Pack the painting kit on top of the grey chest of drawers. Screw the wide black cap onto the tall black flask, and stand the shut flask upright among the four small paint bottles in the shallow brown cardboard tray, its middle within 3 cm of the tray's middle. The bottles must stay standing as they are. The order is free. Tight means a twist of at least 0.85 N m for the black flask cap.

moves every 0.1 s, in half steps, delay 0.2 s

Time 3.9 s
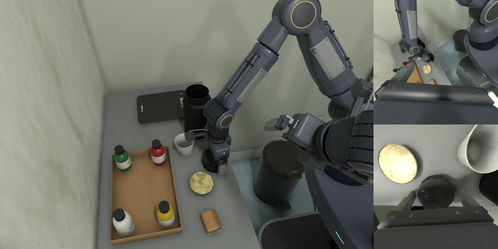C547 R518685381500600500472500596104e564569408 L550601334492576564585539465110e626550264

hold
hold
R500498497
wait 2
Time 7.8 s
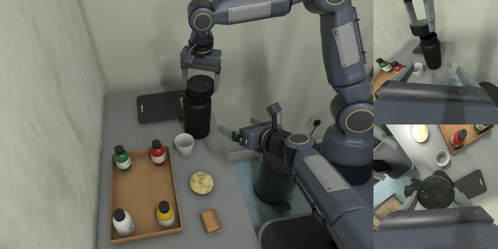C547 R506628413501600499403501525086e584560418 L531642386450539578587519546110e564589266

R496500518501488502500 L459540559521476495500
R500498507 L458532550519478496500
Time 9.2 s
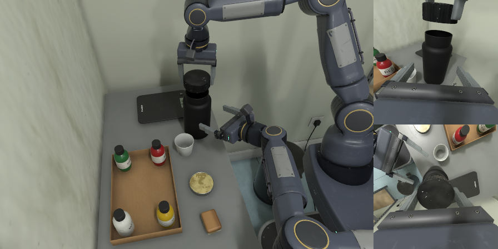C547 R503629419500600500401500511086e582562419 L515655407432526569571500570110e550624289

R503504500500462500500 L452498550
R503504498500462500500 L459498542
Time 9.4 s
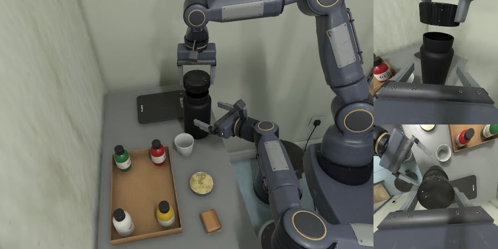C547 R503629419500600500400500499086e581562420 L510655412432526569571500570110e551624294

R502502496500464500500 L471496531
R503502498500470500500 L481498521
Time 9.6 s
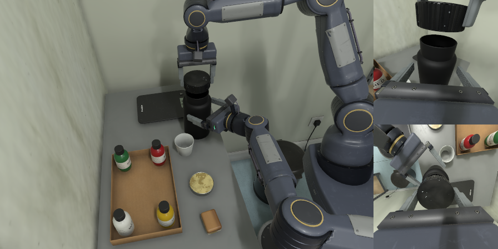C547 R503630420500600500402500481086e581563420 L504655419432526569571500570110e552625302

R502500499500482500500 L490498510
R502500499501492502500
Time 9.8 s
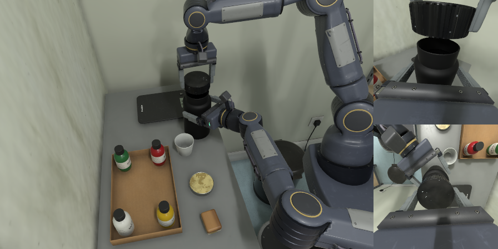C547 R503631419501600500404501472086e581563421 L502655421432526569571500570110e552625304

L502496499
hold
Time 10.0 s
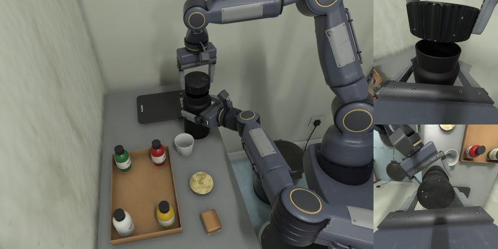C547 R503631419501600500406501467086e581563421 L501655422432526569571500570110e553625305

hold
L502498499
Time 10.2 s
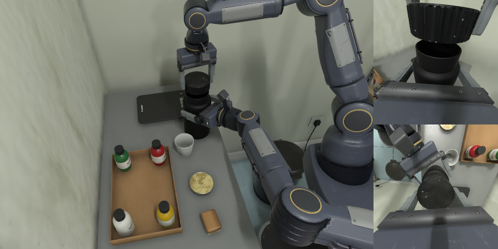C547 R503631419500600500406500467086e581563421 L501655422432526569571500570110e553625305

L502498499500502500460
R503500498500496500500 L502498499500502500460
R503504498500492500500 L502498496500500500460
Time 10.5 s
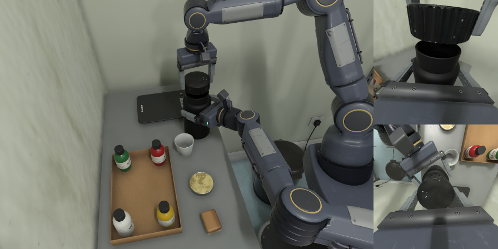C547 R503631420500600500406500467086e581563421 L501655422432526569571500570110e553625305

R504506499500492500500 L503498498500498500460
R504508499500490500500 L502498499500500500460
